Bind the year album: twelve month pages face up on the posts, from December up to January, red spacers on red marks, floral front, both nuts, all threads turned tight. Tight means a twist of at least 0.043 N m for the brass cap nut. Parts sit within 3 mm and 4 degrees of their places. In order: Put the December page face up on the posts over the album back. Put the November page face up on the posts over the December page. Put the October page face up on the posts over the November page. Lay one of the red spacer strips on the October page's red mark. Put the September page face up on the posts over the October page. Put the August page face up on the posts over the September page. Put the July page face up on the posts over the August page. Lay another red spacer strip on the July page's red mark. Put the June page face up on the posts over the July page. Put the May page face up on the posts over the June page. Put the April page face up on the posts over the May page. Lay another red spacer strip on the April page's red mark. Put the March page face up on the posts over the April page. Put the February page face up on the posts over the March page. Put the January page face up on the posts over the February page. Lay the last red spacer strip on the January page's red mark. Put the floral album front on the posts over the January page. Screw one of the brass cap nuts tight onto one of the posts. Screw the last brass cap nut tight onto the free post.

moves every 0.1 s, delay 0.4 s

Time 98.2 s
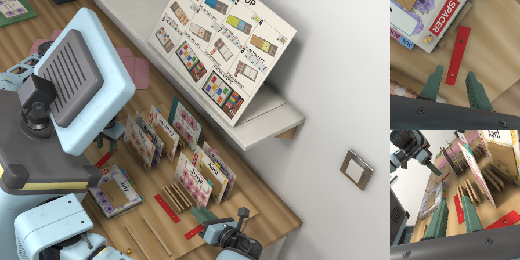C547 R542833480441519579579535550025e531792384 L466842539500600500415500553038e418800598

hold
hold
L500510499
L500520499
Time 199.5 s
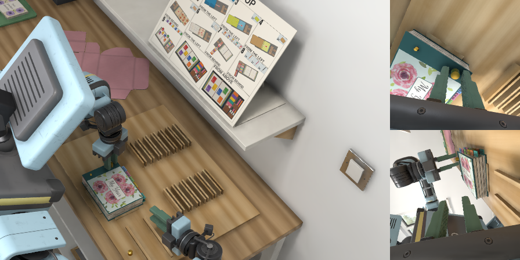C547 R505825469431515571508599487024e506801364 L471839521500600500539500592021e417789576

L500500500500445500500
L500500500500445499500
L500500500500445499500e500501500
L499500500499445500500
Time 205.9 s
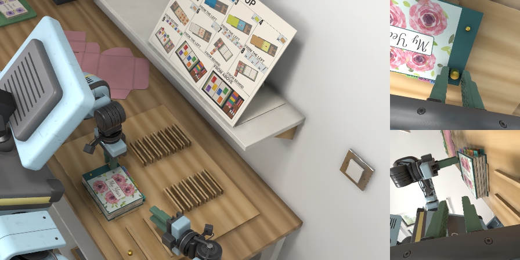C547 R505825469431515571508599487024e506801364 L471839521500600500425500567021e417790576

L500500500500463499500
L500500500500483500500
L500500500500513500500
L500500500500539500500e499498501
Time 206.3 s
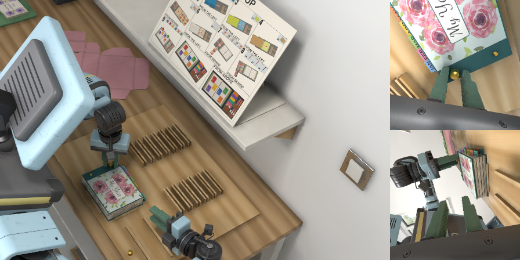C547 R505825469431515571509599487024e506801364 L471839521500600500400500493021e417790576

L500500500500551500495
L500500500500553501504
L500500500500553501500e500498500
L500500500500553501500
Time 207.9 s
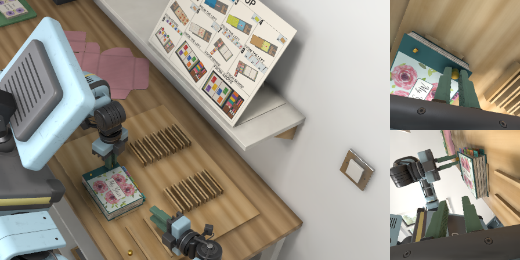C547 R505825469431515571509599487024e506801364 L471839522500600500574500567013e416789576

L500500499500553501500
L500500500500552500500
L500500500500552500500
L500500500500553501500e499497501
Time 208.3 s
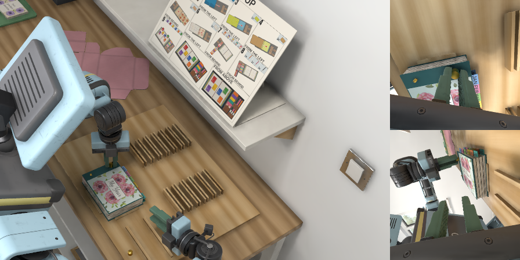C547 R505825469431515571509599487024e506801364 L471839522500600500600500495013e417788576

L500500500500553501500
L500500500500553500500
L499500500500553500500
L499500500501549500500e500497500
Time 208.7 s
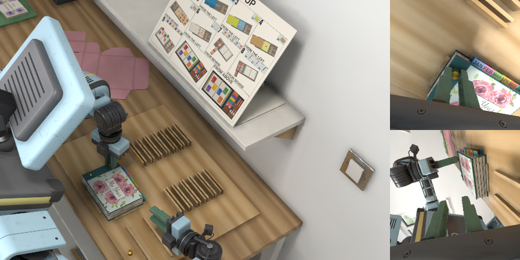C547 R505825469431515571508599487024e506801364 L471839522500600500568500426013e416788576

L500500500501531500500
hold
hold
L500500500500500501500
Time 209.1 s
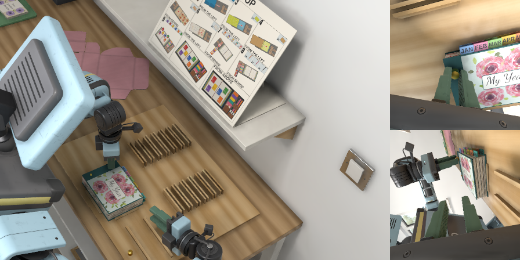C547 R505825469431515571508599487024e506801364 L471839522500600500498500400013e416788576

hold
L500500500500500500500
L500500500500503500500
L500500500500521500500
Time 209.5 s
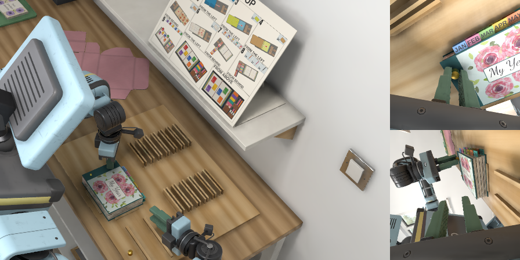C547 R505825469431515571508599487024e506801364 L471839522500600500488500401013e416787576

L500500500500537500500
L500500500500529500500
hold
hold
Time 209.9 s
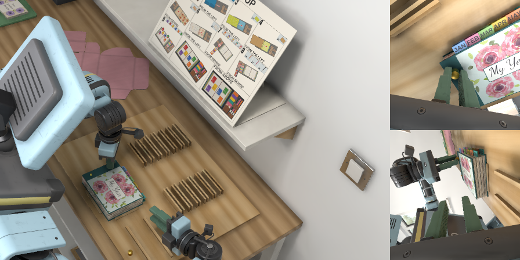C547 R505825469431515571508599487024e506801364 L471839522500600500475500403013e417787576

hold
L500500500500477500510
L500500500500454500508e501499500
L500499500500445499500
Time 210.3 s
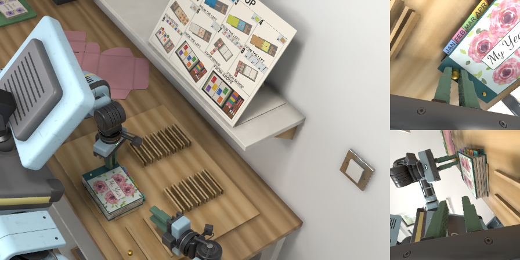C547 R505825469431515571508599487024e506801364 L471839522500600500451500413013e416788576

L500499500500444499500
L500499500499444500500e500499500
L500501500499444500500
L500500500500444500500
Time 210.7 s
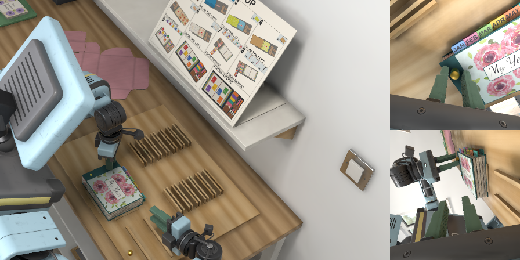C547 R505825469431515571508599487024e506801364 L471839522500600500503500400021e417788576

L499500500500444500500e501500499
L500500500500445499500
L500500500500445499500
L500500500500444500500e500500500
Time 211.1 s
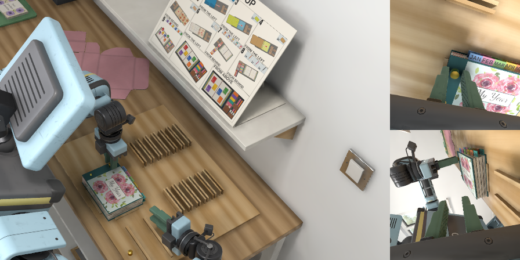C547 R505825469431515571508599487024e506801364 L471839522500600500576500435021e417788576

L500500500500444500500
L500500500500444500500
L500500500500444500500e500500500
L500500500500445499500
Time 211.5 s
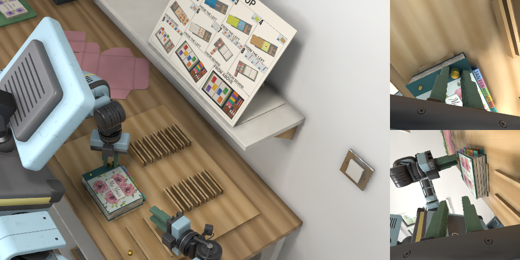C547 R505825469431515571508599487024e506801364 L471839522500600500599500512021e416788576

L500500500500445499500
L500500500499444500500e500500500
L500499500500444500500
L500500500500444499500
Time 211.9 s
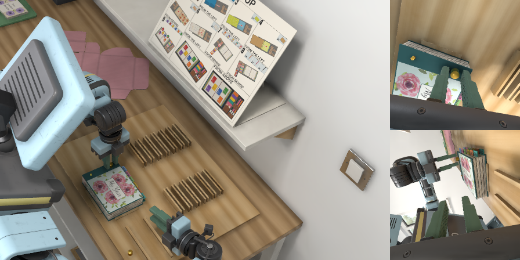C547 R505825469431515571508599487024e506801364 L471839522500600500559500581021e417789576

L500500499500444499500e500501500
L500500500500444500500
L500500500500445500500
L500500500500444499500e500499500
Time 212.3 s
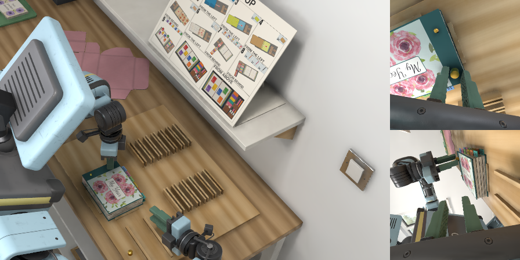C547 R505825469431515571508599487024e506801364 L471839521500600500480500598021e417789576

L500500500500444499500
L500500500500444499500
L500500500499447499488
L500500500499463500500e500499500
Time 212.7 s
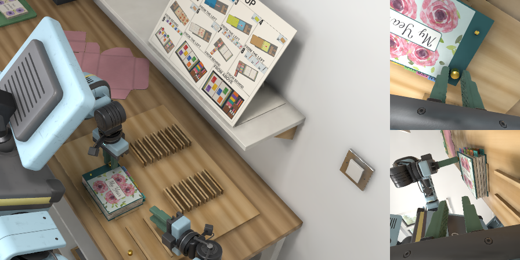C547 R505825469431515571508599487024e506801364 L471839521500600500414500551021e417789576

L500500501500484500500
L500500500500513500500
L500500500500539500500
L500500500500551501495
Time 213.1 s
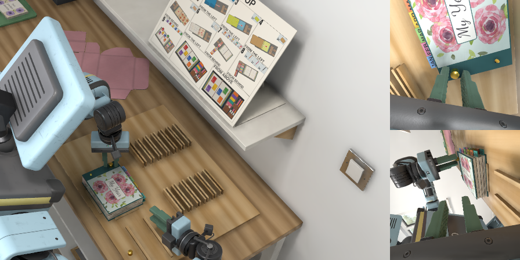C547 R505825469431515571508599487024e506801364 L471839521500600499402500482013e416790576

L500500500501553501504
L500500500501553500500e500497500
L500500500500552500500
L500500500500552501500
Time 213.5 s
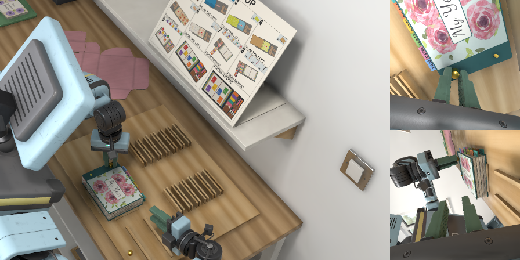C547 R505825469431515571508599487024e506801364 L471839521500600500403500525013e416790576

L500500500500553501500
L500500500500553501500e500498500
L500500500500553500500
L500500500500553500500
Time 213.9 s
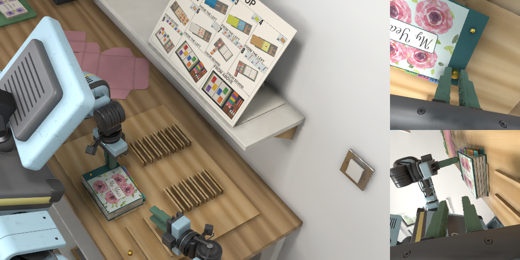C547 R505825469431515571509599487024e506801364 L471839522500600500449500586013e416789576

L500499500500553500500e500498500
L500499499501553501500
L500499499501552500500
L500499499500552500500
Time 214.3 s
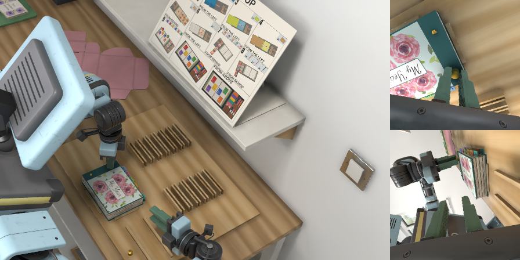C547 R505825469431515571508599487024e506801364 L471839522500600500525500597013e416789576

L500500499500553500500e499497501
L500499499500553501500
L500499499500553501500
L500499500500553501500
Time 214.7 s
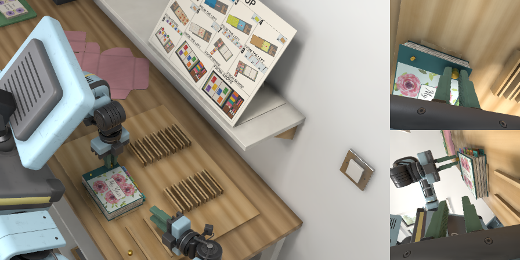C547 R505825469431515571508599487024e506801364 L471839522500600500586500552013e416789576

L500500500500553500500
L500500500500553500500e499496501
L500500500500553500500
L500500500500553500500
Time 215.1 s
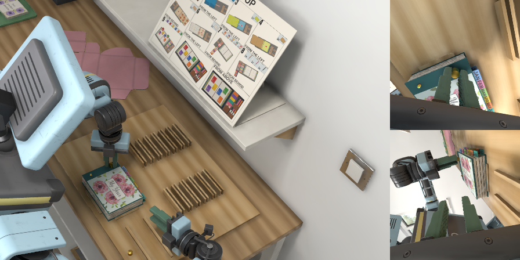C547 R505825469431515571508599487024e506801364 L471839521500600500597500476013e417788576

L500500500500553500500
L500500500500553500500
L500500500500550500500
L500500499500532500500e502497499
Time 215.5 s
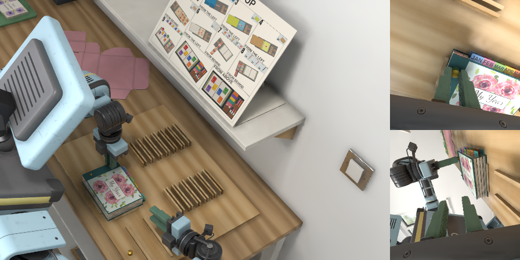C547 R505825469431515571508599487024e506801364 L471839521500600500552500415013e416788576

L500500499500512500500
hold
hold
L500500499500507500500
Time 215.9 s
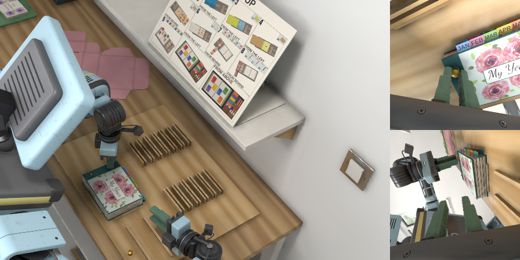C547 R505825469431515571508599487024e506801364 L471839522500600500489500401013e416788576

L500500499500514500513
L500500499500511500500
hold
hold
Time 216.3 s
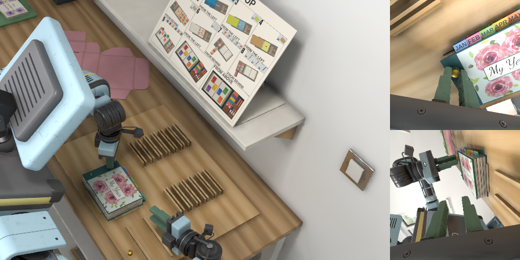C547 R505825469431515571509599487024e506801364 L471839522500600500483500401013e416787576

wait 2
L500498500
L500488501
R500500500499500499508 L498478504500498500500
R497503497496499494500 L489479520500488500500
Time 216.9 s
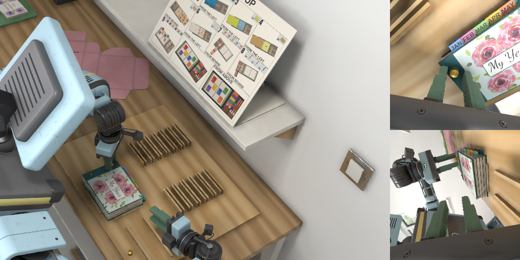C547 R505825469431515571508599487024e506801364 L471839521500600500474500404026e416787576

R494507494492497488500 L479487537500477500500e468492520
R490511491487496482500 L474493547500472500500e459494523
R489514489483495477500 L473495548500471500500e455497522
R489515486482494474500 L473496548500471501500e454498519
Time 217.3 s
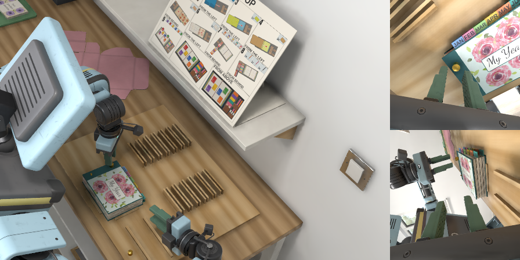C547 R505826468432520570512598484032e506801364 L470832525500600500481500402026e414784579

R489514485482494474500 L473496548500470500500
R490514485481494474500 L473497548500470500500
R491514485481494474500 L474497546500472500500
R492513485482494474500 L479497538500478500500
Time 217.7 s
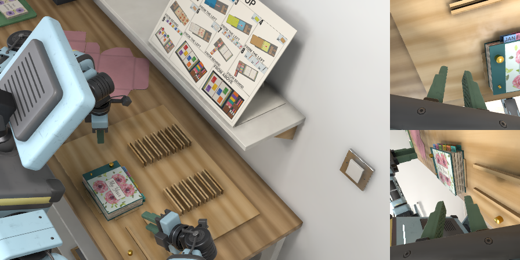C547 R500831463438555557543584465032e506794362 L459829546500600500523500403026e395782589

R492512484481494474500 L485498527500484501500
R493511484481494474500 L493499514501492501500
R494510485482495475500
R495508488486496480500 L500500500500500500500
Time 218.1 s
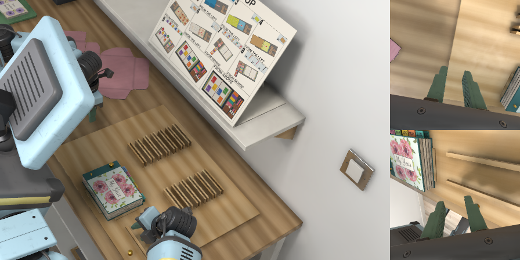C547 R495837457462587532572549451032e507789364 L449828565501600499560499420026e377783593

R496504492490497486500
R498502496494498492500
hold
R500500499500500500500
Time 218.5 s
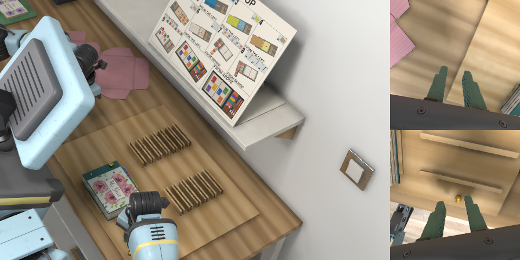C547 R493841451494600505586508450032e512787373 L447828569500600500566500425026e374783593

hold
hold
R499507501
R499514501e501502500
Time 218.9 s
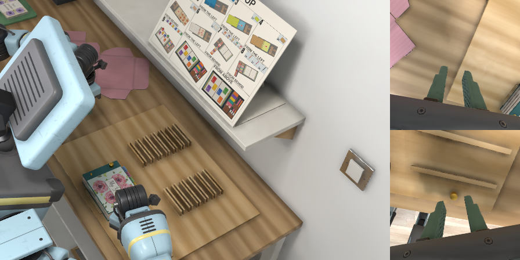C547 R492842450501600500587499451032e514787377 L447828569500600500566500425026e374783593

R499516501 Le500497500
R499513500500499500500
R499512500
R500511500
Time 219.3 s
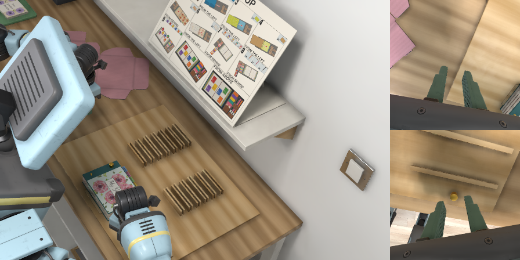C547 R492845450500600500587500451032e514787376 L447828569500600500566500425026e374783593

R500506500
hold
hold
hold
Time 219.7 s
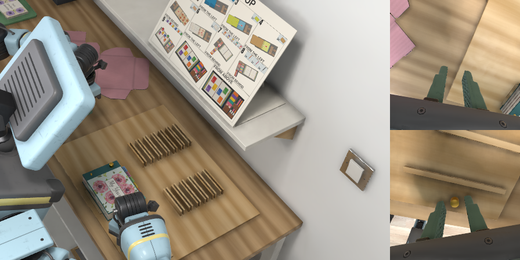C547 R491850450500600500588500452032e514789377 L447828569500600500566500425026e374782593

R500500500500500500468
hold
hold
hold
hold
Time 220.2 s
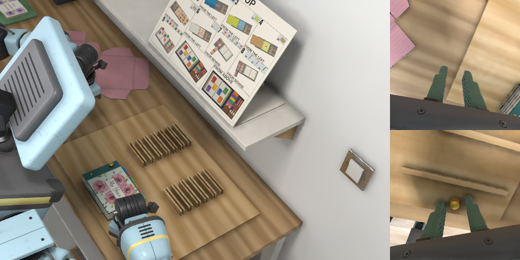C547 R491850450500600500588500452032e514790377 L447828569500600500566500425026e374782593

hold
R500493501
R500482501
R498476504500494500500
R494480508500484500500
